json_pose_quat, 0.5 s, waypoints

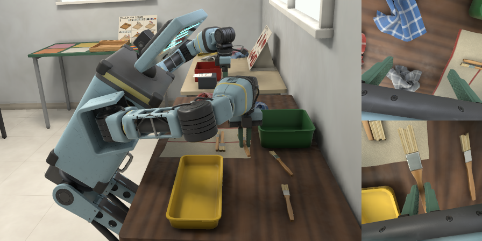R 511 -132 81, 0 0 -100, 99 13 0, 13. L 441 333 180, 0 0 -100, 0 -100 0, 110. Base. Camera 466 -1376 645, -13 93 -35, 99 12 -6
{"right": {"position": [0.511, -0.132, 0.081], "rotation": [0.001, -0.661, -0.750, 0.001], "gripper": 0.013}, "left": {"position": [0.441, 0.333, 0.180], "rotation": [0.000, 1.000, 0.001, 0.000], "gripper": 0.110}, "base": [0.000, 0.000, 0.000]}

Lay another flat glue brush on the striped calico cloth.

{"right": {"position": [0.457, 0.024, 0.079], "rotation": [0.001, -0.698, -0.716, 0.000], "gripper": 0.009}}
